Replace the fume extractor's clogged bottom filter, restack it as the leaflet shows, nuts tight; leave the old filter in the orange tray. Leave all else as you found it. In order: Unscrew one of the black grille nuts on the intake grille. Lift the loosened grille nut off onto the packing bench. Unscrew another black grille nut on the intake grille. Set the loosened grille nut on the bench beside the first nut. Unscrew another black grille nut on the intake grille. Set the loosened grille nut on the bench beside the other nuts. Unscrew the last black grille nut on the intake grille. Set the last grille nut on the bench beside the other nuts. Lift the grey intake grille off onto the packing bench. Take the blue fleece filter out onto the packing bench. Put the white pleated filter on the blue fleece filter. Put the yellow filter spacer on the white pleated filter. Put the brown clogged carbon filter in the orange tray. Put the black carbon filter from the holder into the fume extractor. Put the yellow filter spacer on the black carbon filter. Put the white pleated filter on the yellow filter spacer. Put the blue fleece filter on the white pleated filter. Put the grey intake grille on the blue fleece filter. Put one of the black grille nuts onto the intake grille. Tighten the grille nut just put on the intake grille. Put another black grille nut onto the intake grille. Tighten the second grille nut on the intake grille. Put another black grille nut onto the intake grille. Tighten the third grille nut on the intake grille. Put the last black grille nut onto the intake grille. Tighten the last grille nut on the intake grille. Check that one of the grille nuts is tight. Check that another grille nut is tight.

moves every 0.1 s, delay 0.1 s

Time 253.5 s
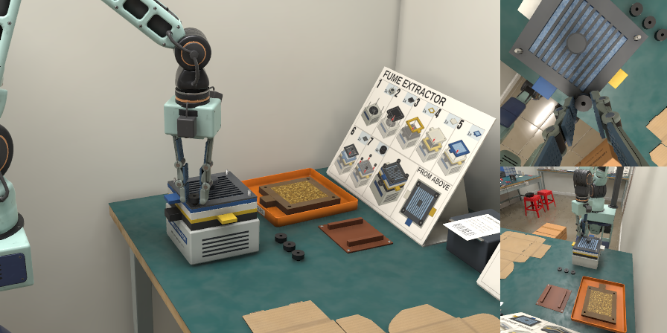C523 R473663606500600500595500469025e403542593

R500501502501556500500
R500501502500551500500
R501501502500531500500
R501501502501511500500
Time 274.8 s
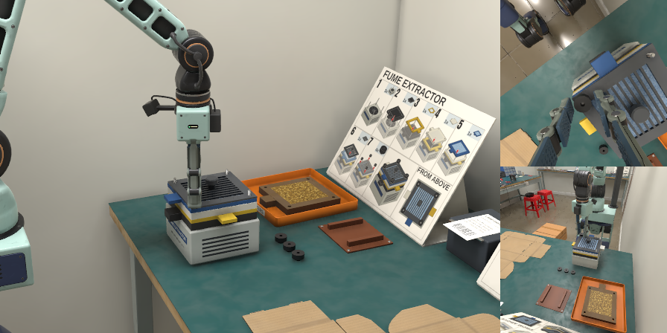C523 R473664607500600500484500599035e406541585

R500500499500446499500
R500500500500445500500
R500500500500445500500
R500500500500445500500
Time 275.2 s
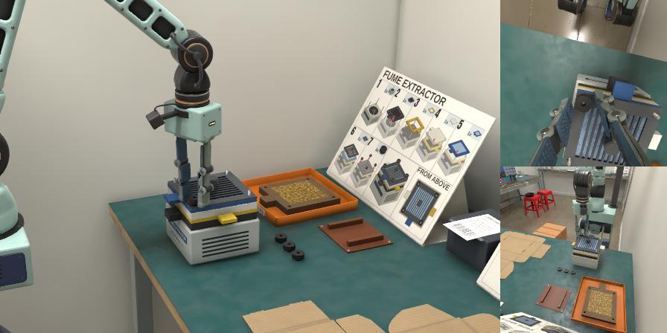C523 R473664607500600500416500554035e407541582

R500500500500445500500
R500500500500452500479
R500500500500492500500
R500500500500533500500
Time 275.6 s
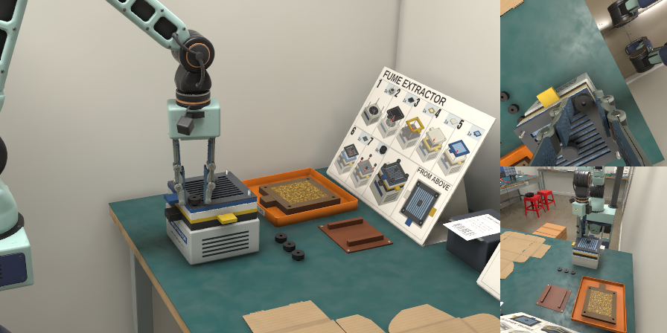C523 R473664607500600500403500478035e408541581

R500500500500552500500
R500500500500555500500e496500508
R500500500500556500500
R500500500500555500500
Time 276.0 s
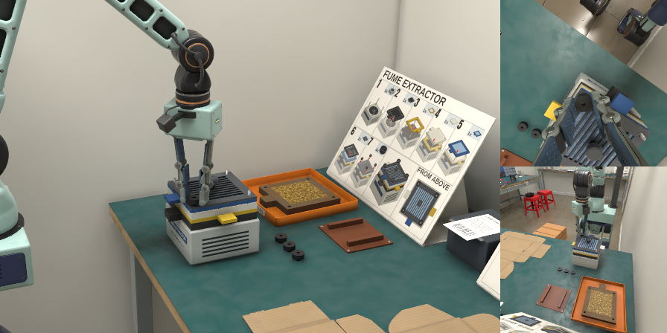C523 R473664606500600500409500541025e407541582

R500500500500555500500
R500500500500555501500
R500500501500555501500
R500500501500555500500
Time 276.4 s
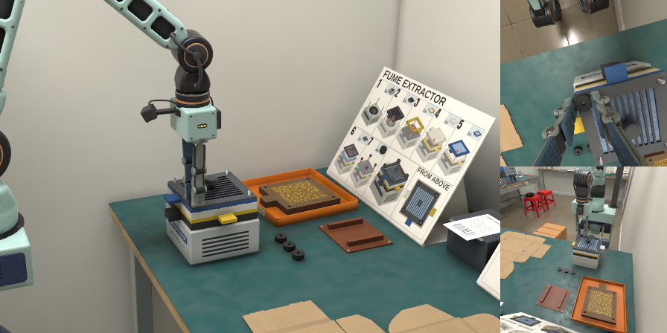C523 R473664606500600500469500595025e406541585

R500500501500554500500
R500500501500554500500
R500500501500556500500
R500500501500555500500
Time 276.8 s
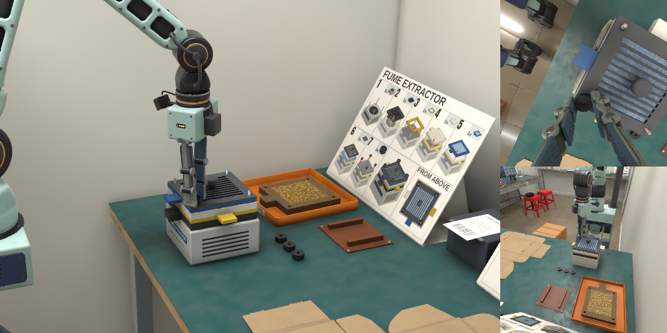C523 R473664606500600500550500587025e405541587

R500500501501555500500
R500500502501553500500
R500500502500540500500
R500500500500498500500
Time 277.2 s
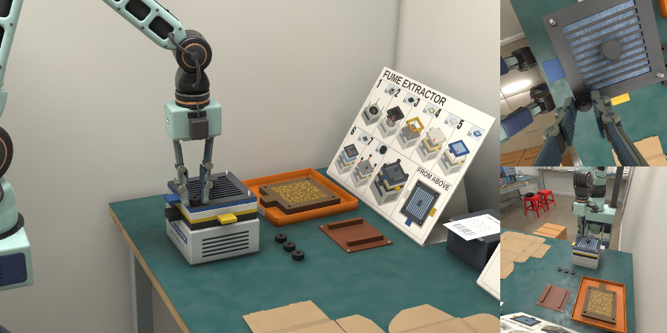C523 R473664606500600500597500524025e404542589

hold
hold
hold
hold
R500500499500502500500
